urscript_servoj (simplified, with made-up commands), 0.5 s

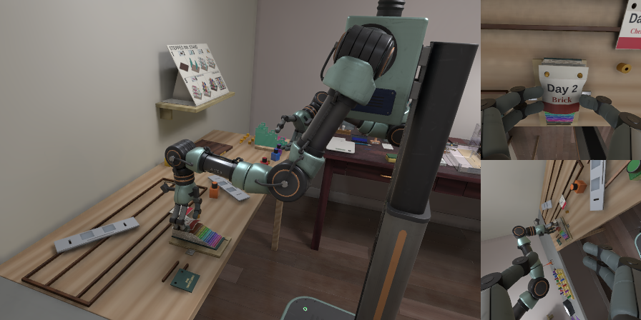R joints -29 13 139 60 -73 130, 331 -74 251, 35 79 -50, -30 -41 -86, 67, tips 0 -43 142, 12 41 143, -12 41 143. L joints 14 12 82 13 -101 94, 472 313 54, -9 -3 -100, 9 -100 2, 48, tips 0 34 132, 12 -31 131, -12 -31 131. Torso joints 833. Base. Camera -8 975 615, 40 -83 -39, -89 -45 5
right: servoj([-0.5137, 0.2186, 2.4252, 1.0553, -1.2655, 2.2754])
right: rq_move(120)
right: set_thumb([0.000, -0.043, 0.142])
right: set_index([0.012, 0.041, 0.143])
right: set_middle([-0.012, 0.041, 0.143])
left: servoj([0.2434, 0.2084, 1.4250, 0.2299, -1.7579, 1.6347])
left: rq_move(158)
left: set_thumb([0.000, 0.034, 0.132])
left: set_index([0.012, -0.031, 0.131])
left: set_middle([-0.012, -0.031, 0.131])
set_torso([0.833])
set_base([0.000, 0.000, 0.0000])

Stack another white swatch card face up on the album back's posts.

right: servoj([-0.5125, 0.2187, 2.4241, 1.0555, -1.2658, 2.2758])
right: set_thumb([0.000, -0.043, 0.141])
left: servoj([0.1929, 0.2116, 1.4726, 0.2278, -1.6938, 1.6420])
left: rq_move(164)
left: set_thumb([0.000, 0.033, 0.132])
left: set_index([0.012, -0.030, 0.131])
left: set_middle([-0.012, -0.030, 0.131])
set_base([0.000, 0.000, 0.0001])
